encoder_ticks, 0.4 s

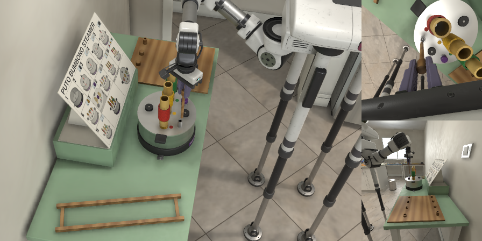R joints 28 113 -72 119 -61 94 40, 540 235 313, 0 0 -100, 83 -56 0, 16. Torso joints 626. Base. Camera 437 1314 1481, 6 -63 -77, -99 -16 5
2364,3330,1230,3401,1351,3116,2503,16,626,0,0,2048

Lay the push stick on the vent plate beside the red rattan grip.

2364,3313,1199,3412,1322,3096,2500,0,626,0,0,2048
